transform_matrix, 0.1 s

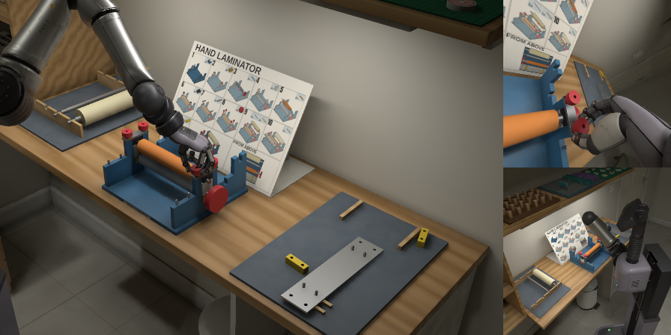R 77 -554 1002, -1 0 -100, -19 -98 0, 19, tips 13 23 104, 20 55 105, 5 55 105, -8 36 47. Base. Camera -1134 -585 1779, 84 -7 -54, -6 -100 2
matrix: 0.981 -0.194 -0.006 0.077 -0.194 -0.981 0.003 -0.554 -0.006 -0.002 -1.000 1.002; gripper: 0.019; thumb: 0.013 0.023 0.104; index: 0.020 0.055 0.105; middle: 0.005 0.055 0.105; ring: -0.008 0.036 0.047
base: 0.000 0.000 0.000

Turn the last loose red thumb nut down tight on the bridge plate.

matrix: 0.998 -0.064 -0.006 0.078 -0.064 -0.998 0.003 -0.554 -0.006 -0.003 -1.000 1.002; gripper: 0.005; thumb: 0.014 0.027 0.103; index: 0.019 0.053 0.104; middle: 0.005 0.053 0.104
